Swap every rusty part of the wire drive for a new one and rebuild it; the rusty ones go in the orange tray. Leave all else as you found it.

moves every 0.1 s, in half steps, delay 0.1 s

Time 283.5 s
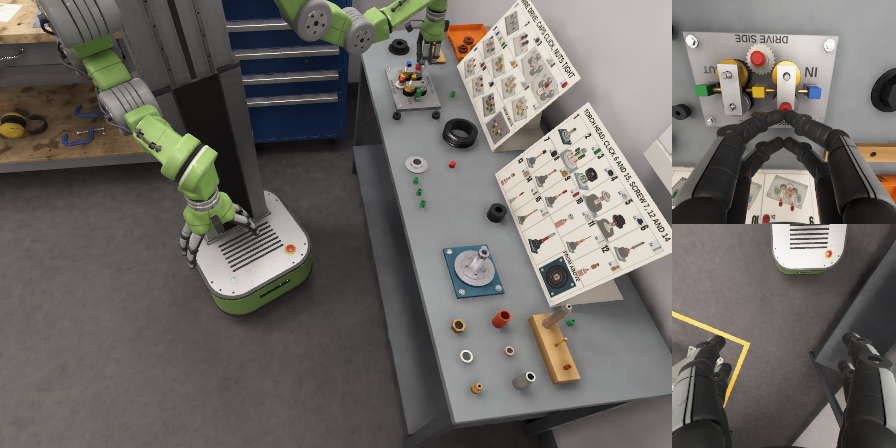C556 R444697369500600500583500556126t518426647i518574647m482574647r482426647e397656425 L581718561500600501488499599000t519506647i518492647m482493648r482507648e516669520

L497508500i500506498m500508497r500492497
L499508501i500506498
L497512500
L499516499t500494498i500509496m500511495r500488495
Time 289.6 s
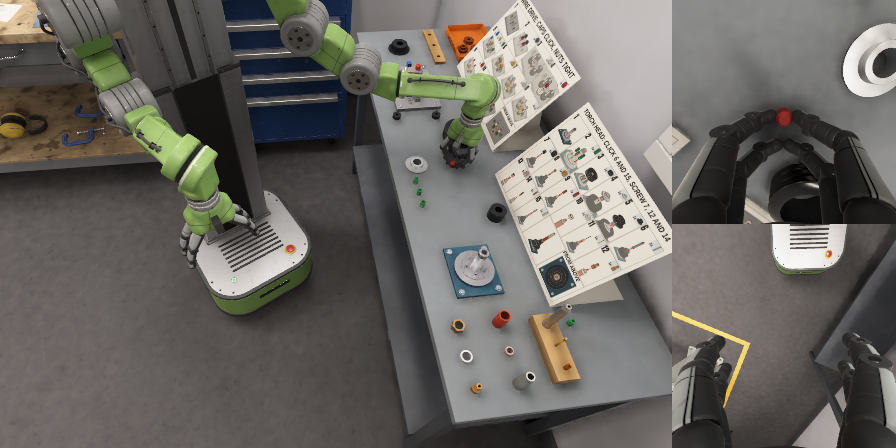C556 R444697369500600500583500556126t518426647i518574647m482574647r482426647e397656425 L597735467500600500416500554014t519515647i518485647m482492645r482507645e521670482

L497444503
L497432511500502500500t500494498i500508497m500501500
L491432526500508500500t500493497i500510496m500502499r500498499e498494510
L487446560500520500500t500492497i500511496m500504499r500497499e492502524
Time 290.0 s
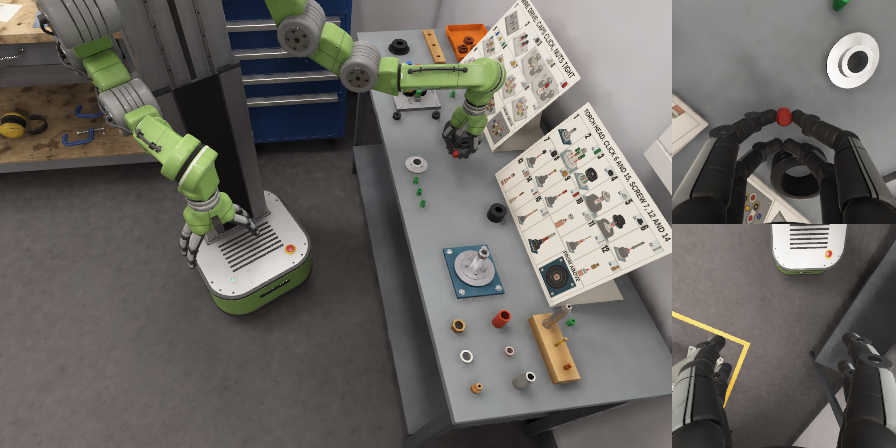C556 R444697369500600500583500556126t518426647i518574647m482574647r482426647e397656425 L597724468501600500417501555013t519515647i518485647m482492645r482507645e521669482

L481468592501530501500t500491496i500512495m500505498r500496498e485510537
L479480608501536501500t500490496i500514495m500506498r500495498e485510543
L478484614501536501500i500515494m500506497r500494497e486510545
L478484614501536501500t500490496e489508542
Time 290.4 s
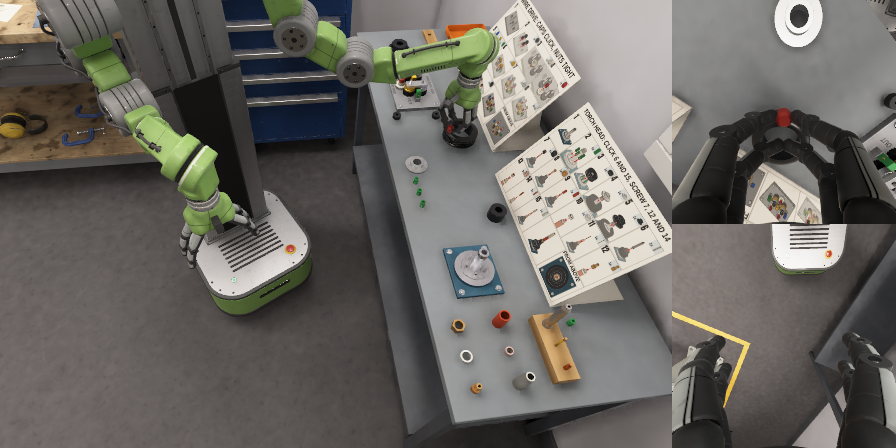C556 R444697369500600500583500556126t518426647i518574647m482574647r482426647e397656425 L593718487501600500431501572012t519514647i518486647m482493644r482506644e517671489

L475486613501538501500
L477484612500538500500
L475486613501536501500
L478486614501536501500
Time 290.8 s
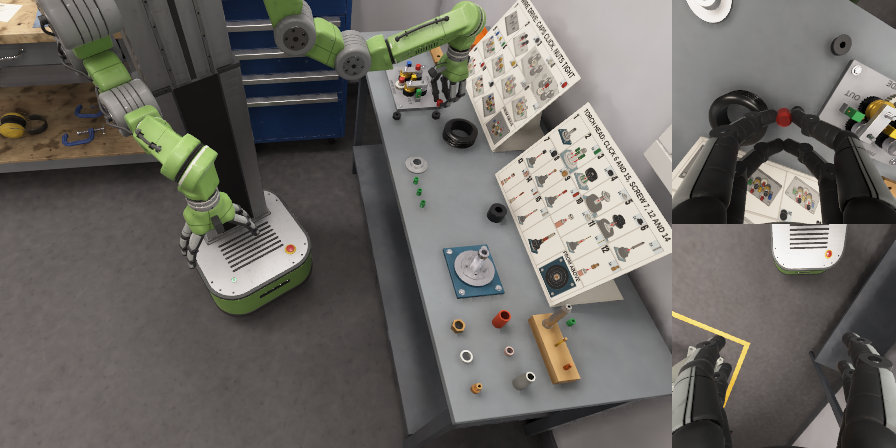C556 R444697369500600500583500556126t518426647i518574647m482574647r482426647e397656425 L589715511501600499453501588012t519514647i518486647m482494644r482506644e515672498

L478486614501538499500
L479486608501536499500
L479494597503532500500
L485512573503524500500
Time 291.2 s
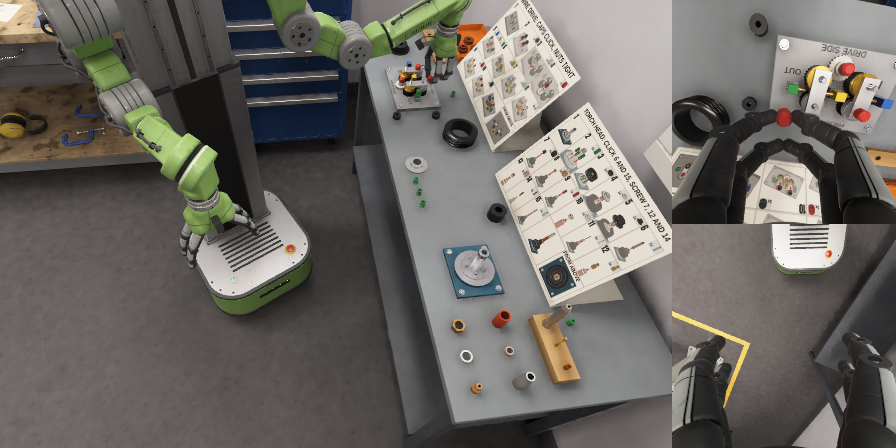C556 R444697369500600500583500556126t518426647i518574647m482574647r482426647e397656425 L584713535501600499478501598012t519514647i518486647m482494644r482506644e515671508

L488530543501514501500
L493532519500506500500
L497524505501502499500
L497512500t500491496i500512495m500504498r500496498
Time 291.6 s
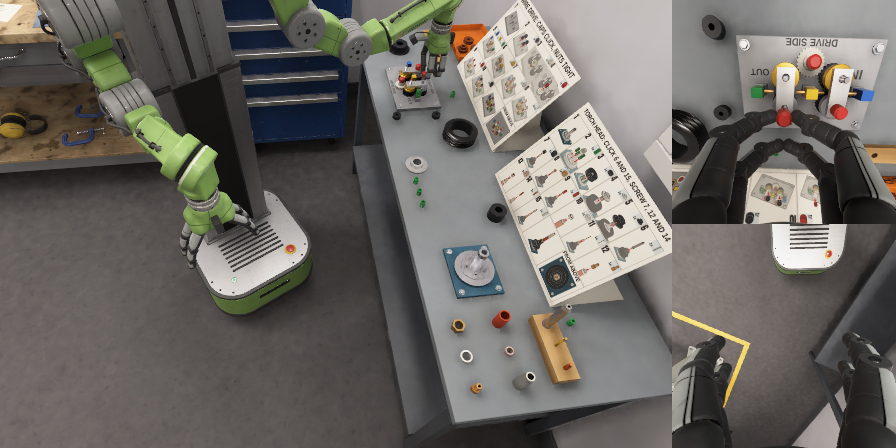C556 R444697369500600500583500556126t518426647i518574647m482574647r482426647e397656425 L583719543500600499488501599012t519514647i518486647m482494644r482506644e514673512

L497504497t500494498i500508497m500499500r500501500
Lt500495498i500507498m500498501
hold
hold
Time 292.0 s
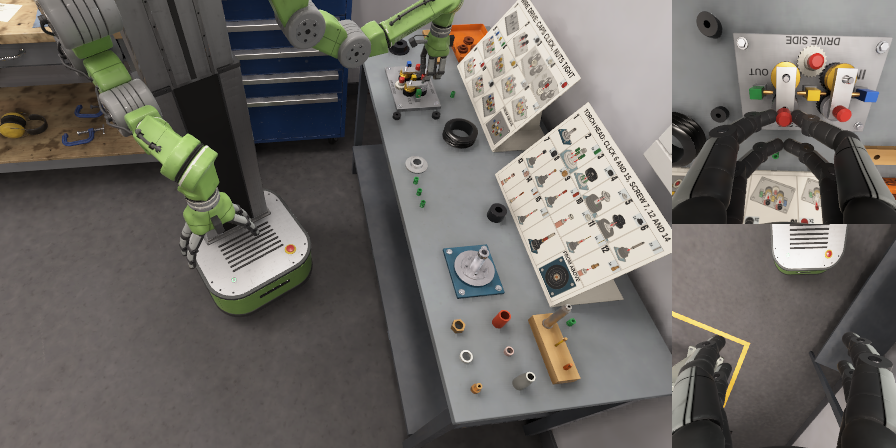C556 R444697369500600500583500556126t518426647i518574647m482574647r482426647e397656425 L583720543500600500488500599013t519514647i518485647m482492644r482507644e514673512

L499500501
L499504501
L497508503
L496508501
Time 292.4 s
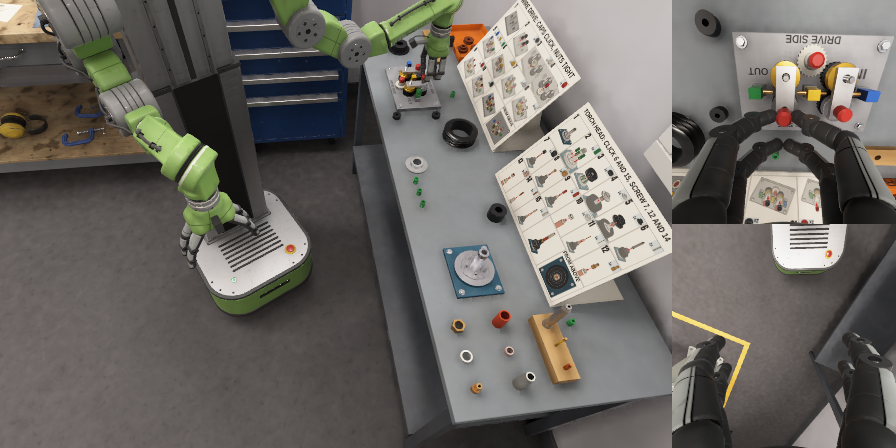C556 R444697369500600500583500556126t518426647i518574647m482574647r482426647e397656425 L583720543500600500488500599013t519514647i518485647m482492645r482507644e514673512

L497508500
L497510500
L497508500
hold
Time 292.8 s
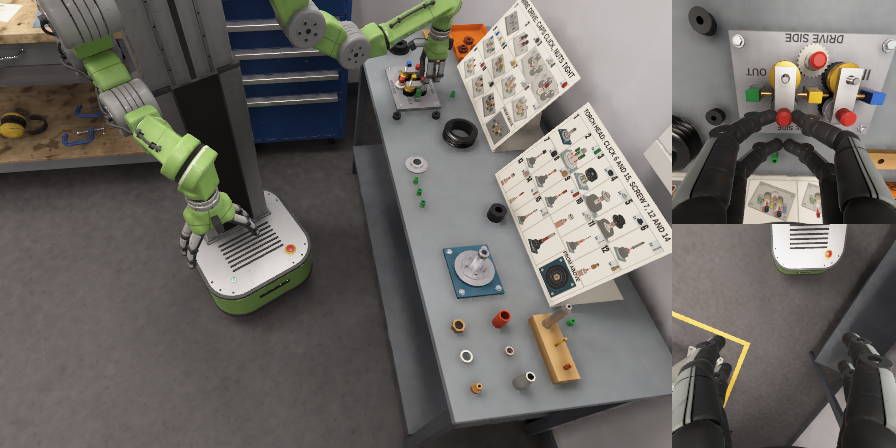C556 R444697369500600500583500556126t518426647i518574647m482574647r482426647e397656425 L583723543500600500488500599013t519514647i518485647m482492645r482507644e514674512

hold
hold
Lt500497499i500504499
L497500500t500499500i500500501
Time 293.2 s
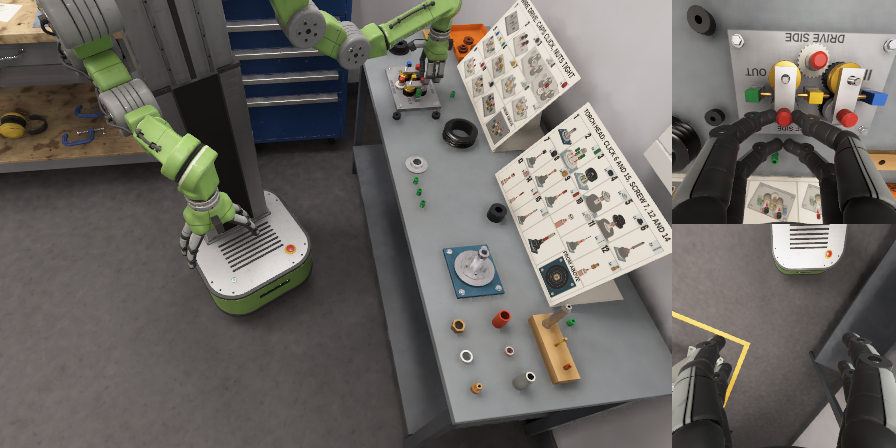C556 R444697369500600500583500556126t518426647i518574647m482574647r482426647e397656425 L583723543500600500488500599013t519514647i518485647m482492645r482507644e514674511

Lt500501500i500499500m500499500r500501500
Lt500502500i500498500m500498500r500502500
Lt500503500i500498499m500497500r500503500
L499498501i500497499m500496500r500504500
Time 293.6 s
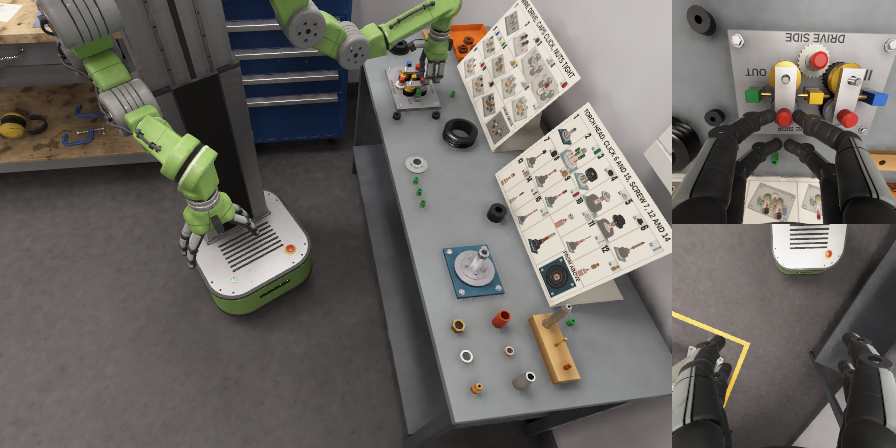C556 R444697369500600500583500556126t518426647i518574647m482574647r482426647e397656425 L583723543500600500488500599017t519516647i518483648m482491645r482508644e514674511

L500488500t500505500i500496500m500492501r500509502
L499478499t500496500i500505500m500499502r500502503
L499474499t500494500m500501502
L497476500m500503501r500497501
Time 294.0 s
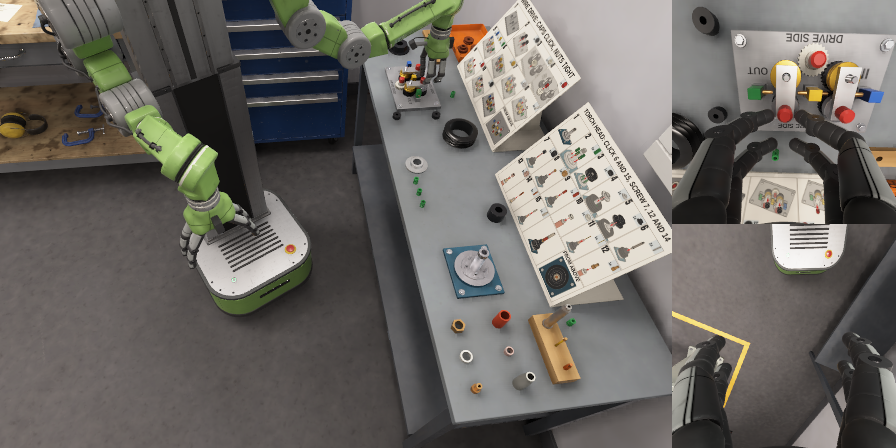C556 R444697369500600500583500556126t518426647i518574647m482574647r482426647e397656425 L583721543501600500488500599019t519517647i518483647m482485646r482514646e514674511

Lt500494499i500507499m500505500r500495500
L497494500t500494500i500506500m500506500r500494500
Lt500494500i500506500
Lt500495500i500505500m500506500r500494500
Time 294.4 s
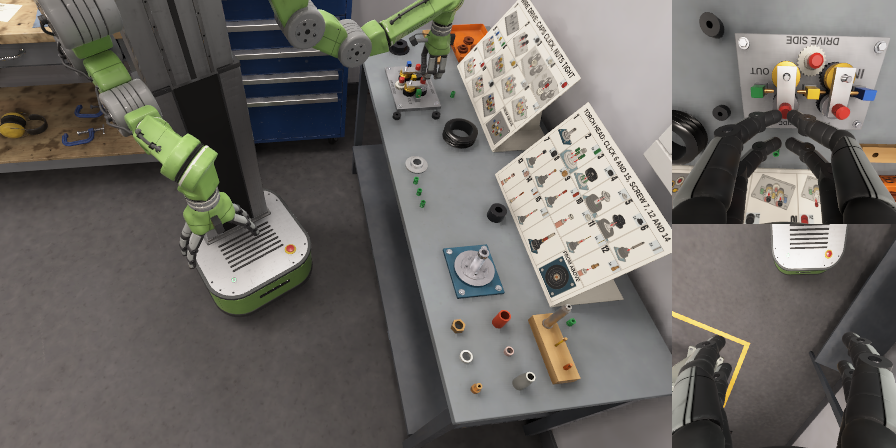C556 R444697369500600500583500556126t518426647i518574647m482574647r482426647e397656425 L583718543501600500488500599003t519509647i518491647m482491647r482509647e514673512

Lt500498499i500504499m500504499r500496499
Lt500494497i500509496m500509496r500491496
L499502501t500491495i500514493m500514493r500486493
L499506501t500493497i500510495m500511495r500489495
L497510500t500496499i500505498m500506498r500494498
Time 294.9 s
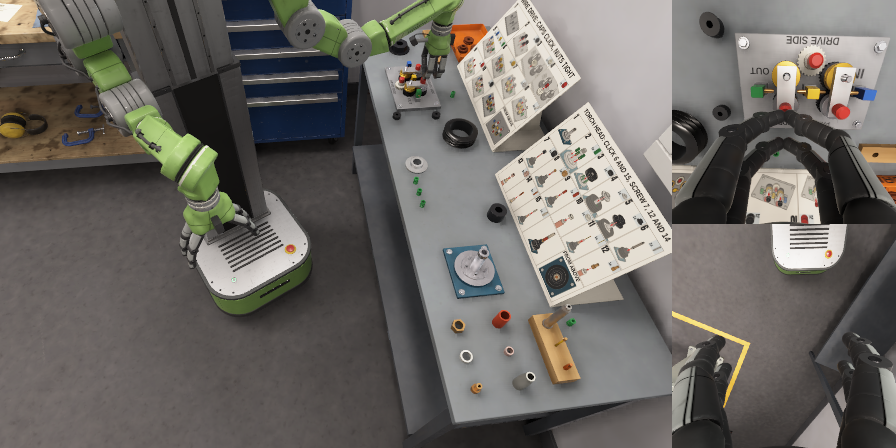C556 R444697369500600500583500556126t518426647i518574647m482574647r482426647e397656425 L583719543500600500488500599000t519506646i518494646m482494647r482506647e514673512

L497510500t500497499m500505498
L497512500t500495498i500507498m500508497r500492497
L497516500t500494498i500509497m500510496r500490496
Li500508497
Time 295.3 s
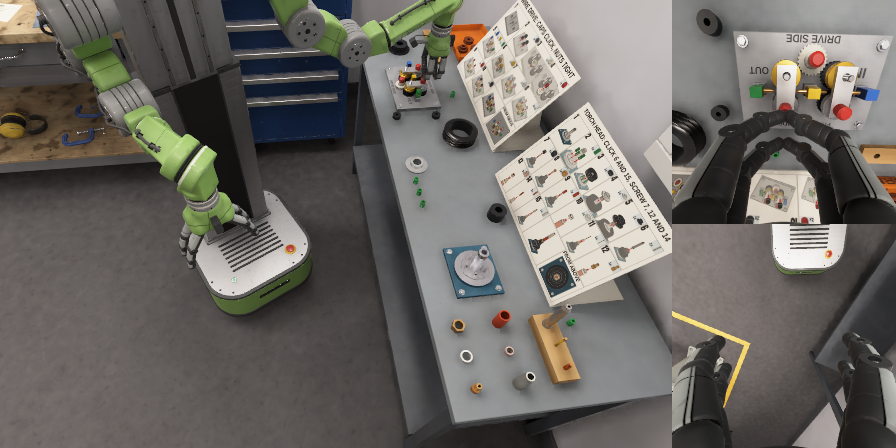C556 R444697368500600500583500556126t518426647i518574647m482574647r482426647e397656425 L583720543501600500488500599000t519507647i518495646m482494647r482506647e515673512

Lt500493497
hold
hold
L497500500t500495498i500506498m500508496r500492496
L495484497500498500500t500502499i500499500m500500498r500500498
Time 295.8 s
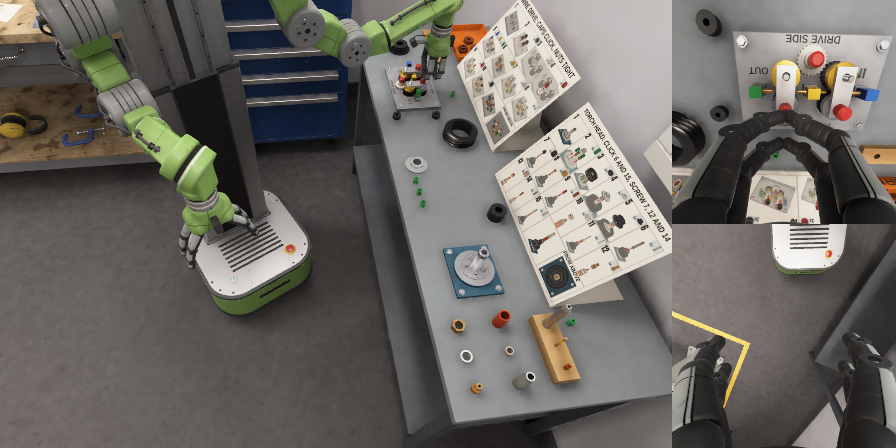C556 R444697368500600500583500556126t518426647i518574647m482574647r482426647e397656425 L583720543500600500488500599000t519507647i518495646m482494647r482506647e515673512

L486464488500486500500t500509500i500490501m500491500r500509500
L473452473500470500500t500511500i500488500m500488500r500512500e482500486
L450474451500446500500e460516474
L432504430500424500500m500494500
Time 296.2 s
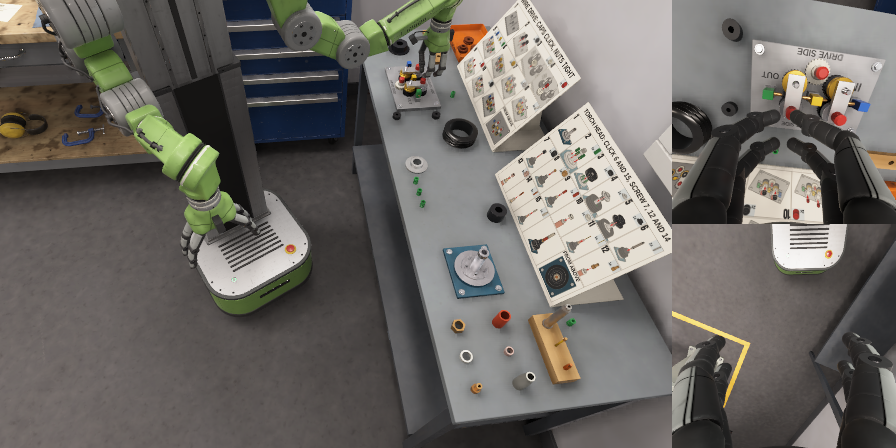C556 R444697369500600500583500556126t518426647i518574647m482574647r482426647e397656425 L580713539500600500473500596013t519515646i518486646m482486647r482514647e513673510

L424522421499412501500
L424524421499410501500
L428526425499412501500
L434530433497422500500
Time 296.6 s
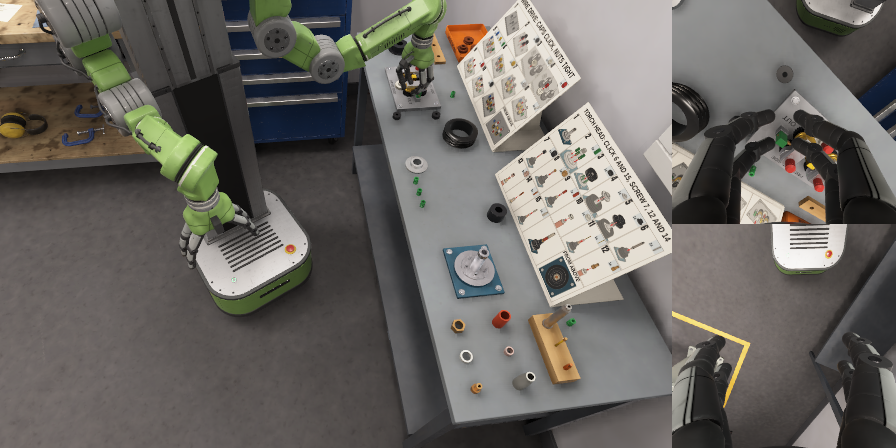C556 R444697369500600500583500556126t518426647i518574647m482574647r482426647e397656425 L565717523500600501421500562020t519518646i518482646m482482646r482518647e497678500

L453538454497446500500
L474546475499470501500
L489540491499486501500
L495528497
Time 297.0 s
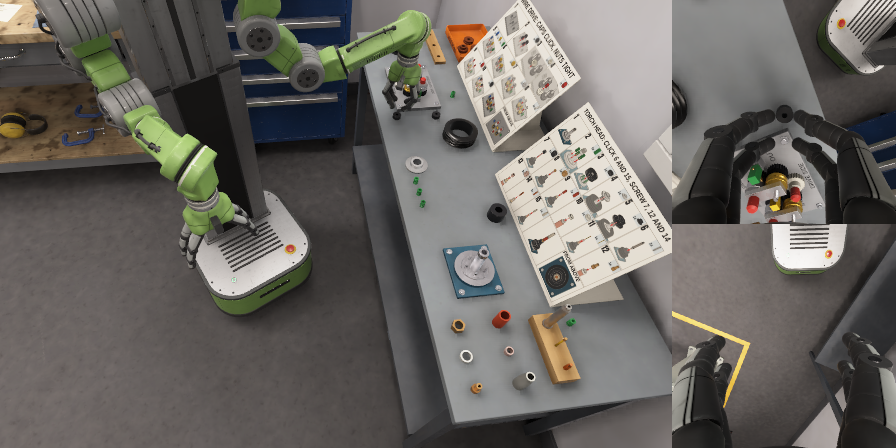C556 R444697369500600500583500556126t518426647i518574647m482574647r482426647e397656425 L557726514500600500405500531020t519518646i518482646m482482646r482518647e484680495

L497512500
hold
hold
L497512500500502500500
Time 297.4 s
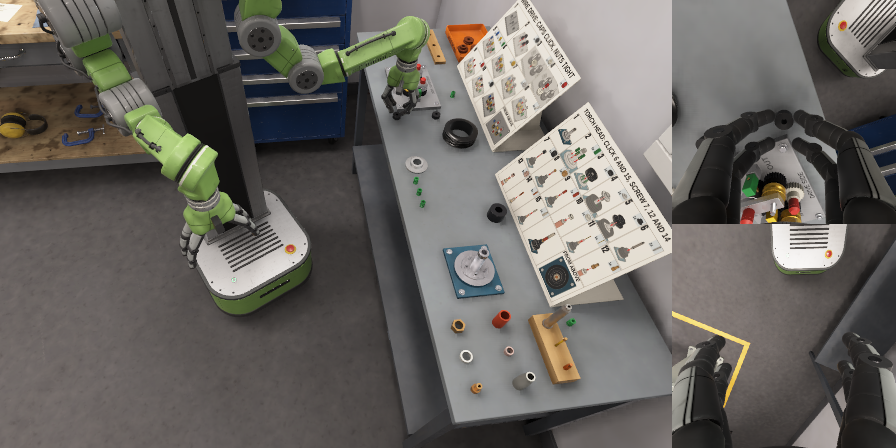C556 R444697369500600500583500556126t518426647i518574647m482574647r482426647e397656425 L556728514500600500405500530020t519518646i518482646m482482646r482518647e483682495

L499524499
L499528499
L497526500
L497522500
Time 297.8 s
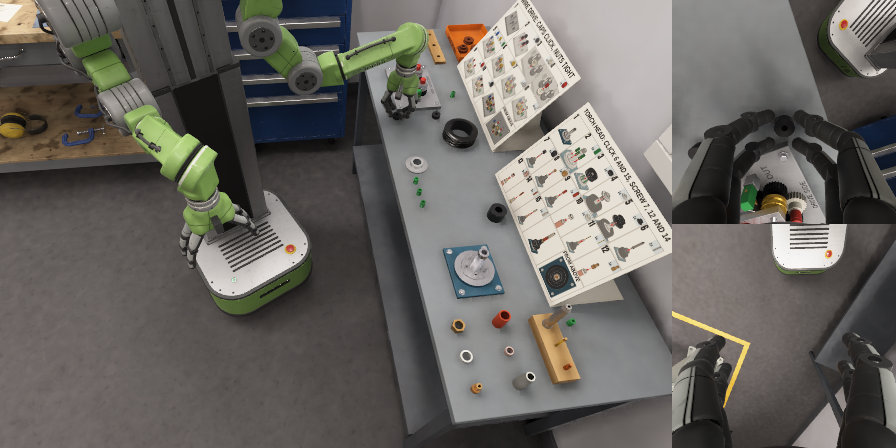C556 R444697369500600500583500556126t518426647i518574647m482574647r482426647e397656425 L556733513500600500405500531020t519518646i518482646m482482646r482518647e483683495

L499516501
L499508501
hold
hold
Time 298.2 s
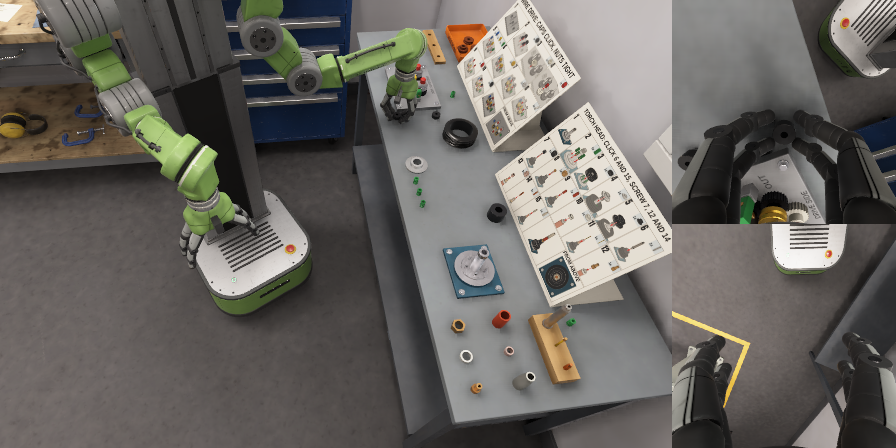C556 R444697369500600500583500556126t518426647i518574647m482574647r482426647e397656425 L556736513500600500405500531020t519518646i518482646m482482646r482518647e483684494

Lt500498500i500502500m500503500r500497500
Lt500495500i500504500m500505500r500494500
hold
Lt500495500i500504500m500505500r500494500
Lt500495500i500504500m500505500r500494500
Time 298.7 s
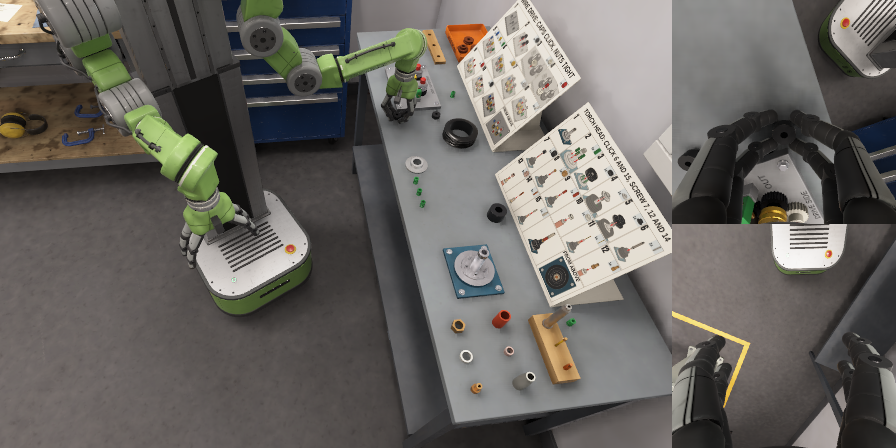C556 R444697369500600500583500556126t518426647i518574647m482574647r482426647e397656425 L556736513500600500405500531012t519513646i518485646m482486647r482513647e482684494

Lt500495500i500504500m500505500r500494500
Lt500495500i500504500m500505500r500494500
Lt500495500i500504500m500505500r500495499
Li500504500m500505500
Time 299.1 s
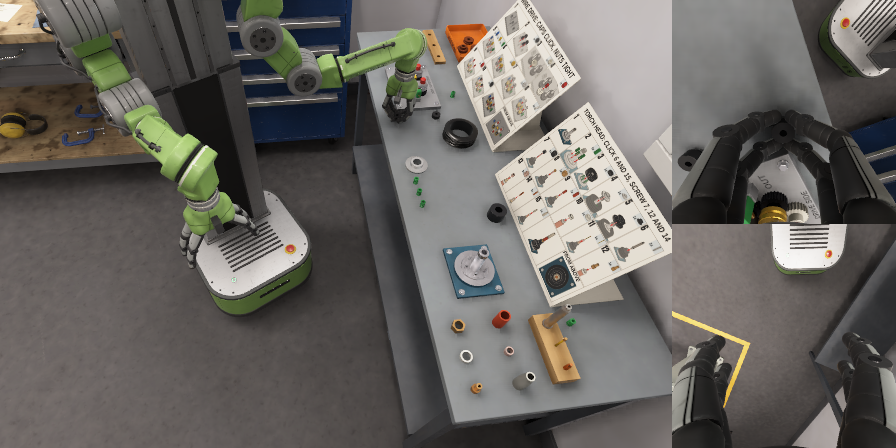C556 R444697369500600500583500556126t518426647i518574647m482574647r482426647e397656425 L556736513500600500405500531001t519507647i518490646m482492647r482506647e482684494

Li500505500
Li500505500
Lt500496498i500504498m500506497r500494497
Lt500493497i500509495m500511495r500489495
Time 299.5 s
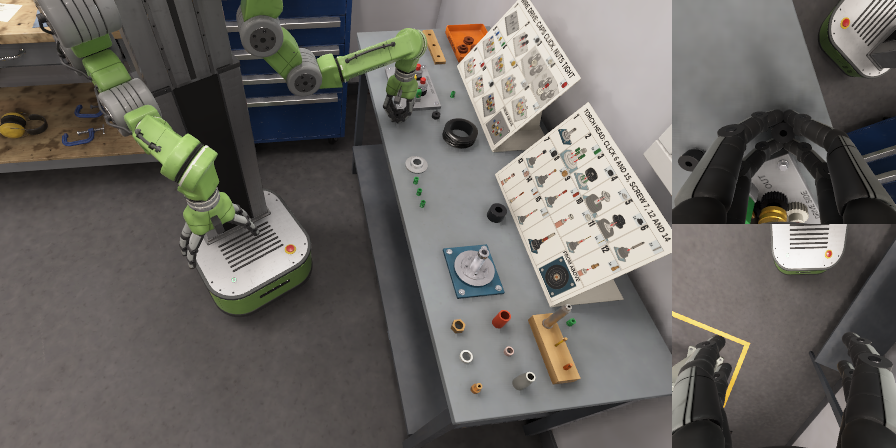C556 R444697369500600500583500556126t518426647i518574647m482574647r482426647e397656425 L556736513500600500405500531000t519506647i518492647m482493648r482507647e482684494

Lt500489495i500514493m500516492r500484493
L499492501
L499482501i500510496
L497464500t499494497i500509496m500511495r500488494
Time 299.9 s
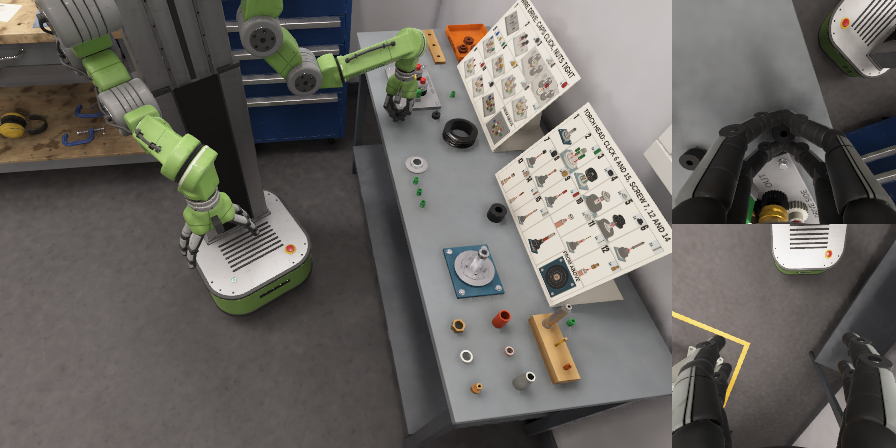C556 R444697369500600500583500556126t518426647i518574647m482574647r482426647e397656425 L556735513500600500405500531000t519502646i518496645m482497646r482503646e483683494

L499448501500498500500i500508496m500510495r500489494
L498436507500488500500t499495498m500509496r500490495
L501432516500474500500t499494497m500510495r500489495
L504442529499446501500i500509496m500511495
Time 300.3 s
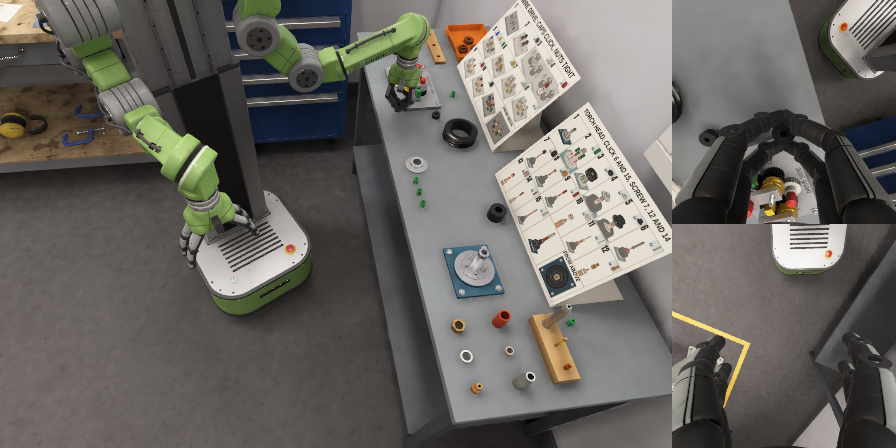C556 R444697369500600500583500556126t518426647i518574647m482574647r482426647e397656425 L556724514500600500403500525000t519502646i518496645m482497646r482503646e484681495

L508456541499422501500t499495498i500508497m500509496r500490496
L509466546500410500500r500490495
L510472547500408500500t499496498i500507497m500508496r500491495
L509476549500408500500t499498499i500504498m500505498r500495497
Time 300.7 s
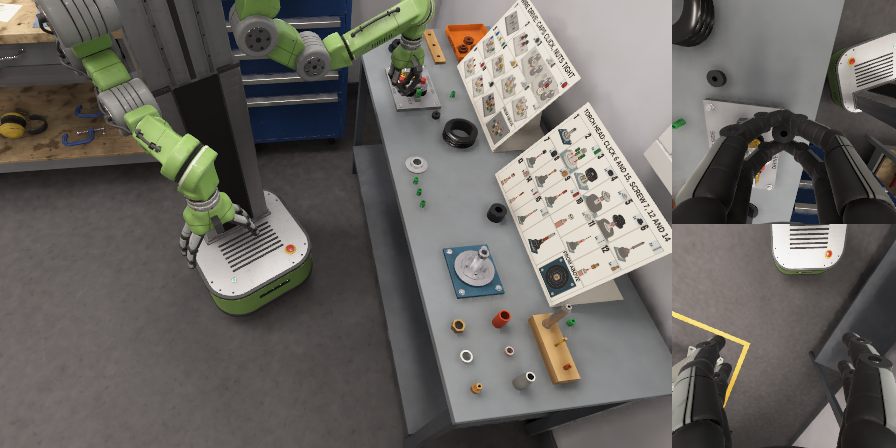C556 R444697369500600500583500556126t518426647i518574647m482574647r482426647e397656425 L558715522500600500405500469000t519502646i518496646m482497646r482503646e488673497

L507476547500408500500m500506497r500494497
L507478547501408499500t499496498i500507497m500508496r500492496e519478518
L509482549501410499500e522484521
L509488549500410500500
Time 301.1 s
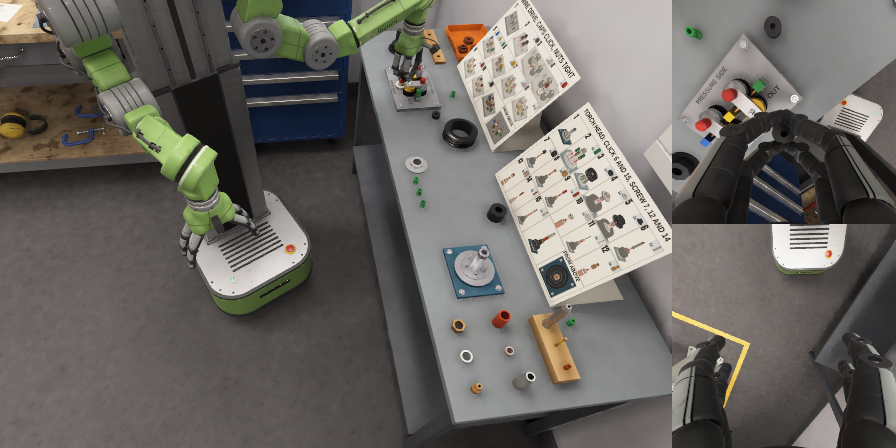C556 R444697369500600500583500556126t518426647i518574647m482574647r482426647e397656425 L561711533500600500445500417000t519502646i518496646m482497646r482503646e492667501

L510490550500408500500
L509494551503408500500t499495497i500508496m500509496r500490495
L509496551503408500500
L509500551501408499500t499494497m500510496
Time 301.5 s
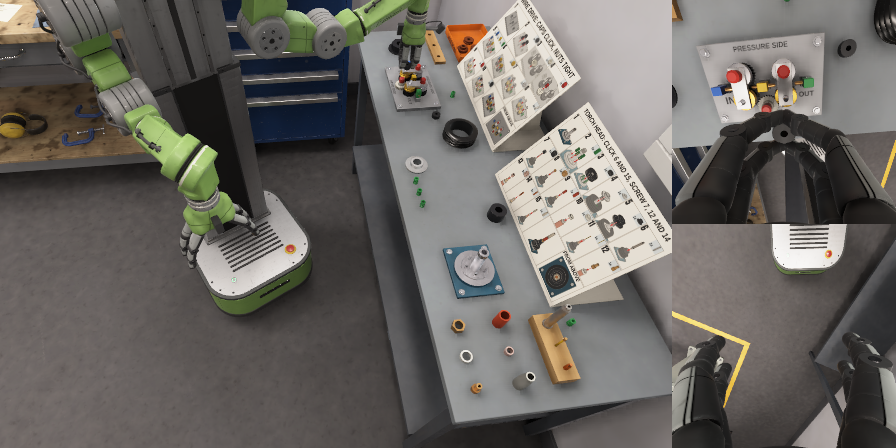C556 R444697369500600500583500556126t518426647i518574647m482574647r482426647e397656425 L563710543499600500509500400000t519502646i518496645m482497646r482503646e497662506

L510502553501410499500t499493496i500510495m500512494r500487494e521488527
L510508553501412499500
L509512549501416499500t499494497i500510496m500511495r500488495
L506524537501436499500t499493497i500511495m500512494r500487493
